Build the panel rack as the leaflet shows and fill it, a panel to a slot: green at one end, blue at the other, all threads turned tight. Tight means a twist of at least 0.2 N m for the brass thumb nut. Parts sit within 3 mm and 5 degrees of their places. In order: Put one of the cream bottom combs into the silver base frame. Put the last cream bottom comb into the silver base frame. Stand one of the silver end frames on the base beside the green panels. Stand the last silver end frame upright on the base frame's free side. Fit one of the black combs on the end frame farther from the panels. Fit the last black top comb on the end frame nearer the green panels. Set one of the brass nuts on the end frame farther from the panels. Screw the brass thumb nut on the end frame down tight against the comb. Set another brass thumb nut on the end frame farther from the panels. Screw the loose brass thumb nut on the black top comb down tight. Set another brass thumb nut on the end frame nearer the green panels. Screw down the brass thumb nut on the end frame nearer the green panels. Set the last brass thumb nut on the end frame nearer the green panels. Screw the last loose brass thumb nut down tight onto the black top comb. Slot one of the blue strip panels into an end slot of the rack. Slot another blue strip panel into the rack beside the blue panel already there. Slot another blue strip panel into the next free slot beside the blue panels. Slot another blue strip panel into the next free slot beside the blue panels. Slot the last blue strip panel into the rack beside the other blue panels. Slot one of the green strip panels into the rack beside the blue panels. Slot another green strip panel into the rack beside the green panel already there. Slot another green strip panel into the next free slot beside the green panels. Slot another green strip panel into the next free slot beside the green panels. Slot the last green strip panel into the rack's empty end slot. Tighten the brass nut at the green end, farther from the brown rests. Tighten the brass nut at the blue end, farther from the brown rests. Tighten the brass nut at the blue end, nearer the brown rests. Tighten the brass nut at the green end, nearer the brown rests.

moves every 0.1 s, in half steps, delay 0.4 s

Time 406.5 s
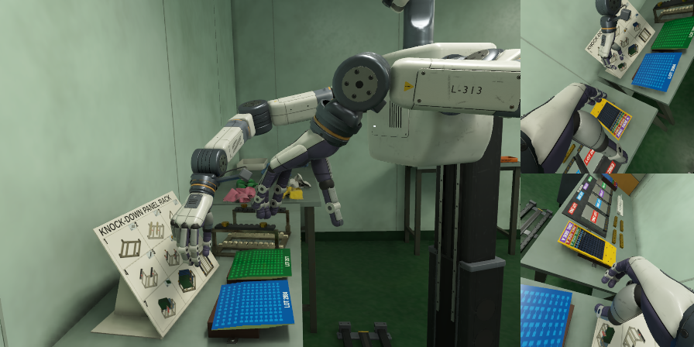C509 R463573453500600500466500406038t515520624i524574626m506573625r490540566l478539559e496500549 L515536395500600500581500442096t515512623i521394624m504394625r487393622l472396602e610497353

R569526487520466514500e501514477
R593534481530454520500e504518466
R610534478534442528500e504520455
R620538495541432535500e505520453
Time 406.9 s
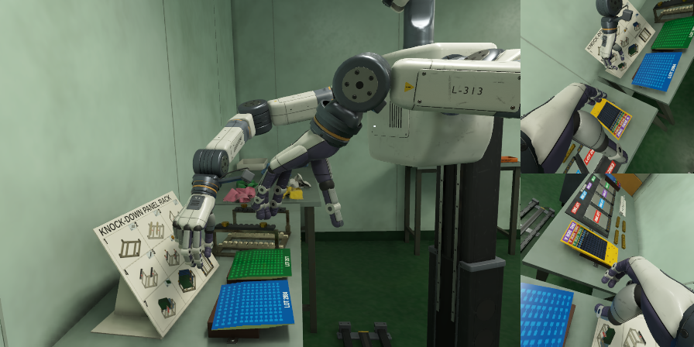C509 R465574452499600502469502405038t515520624i524574626m506573625r490540566l478539559e496500549 L515536395500600500581500442096t515512623i521394624m504394625r487393622l472396602e610497353

R621544522552424541500e509526455
R611538539558422547500e513532453
R599526550559420548500e514534454
R580510557559424545500e515532460
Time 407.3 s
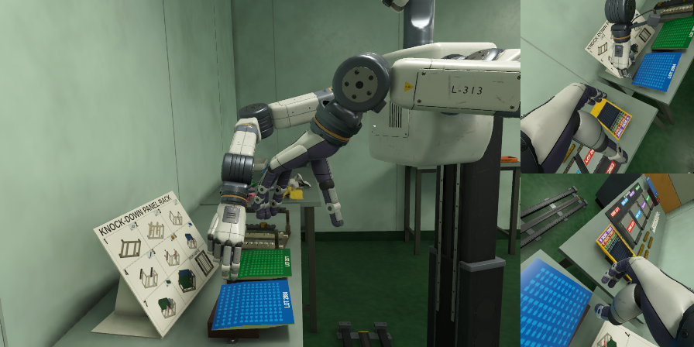C509 R483581450479596519501519402038t515520624i524574626m506573625r490540566l478539559e497503543 L515536395500600500581500442096t515512623i521394624m504394625r487393622l472396602e610496353

R565498561560430543500e515528464
R555484557556436543500e515526467
R548476550551444539500e516528470
R541468540544452535500e516526472
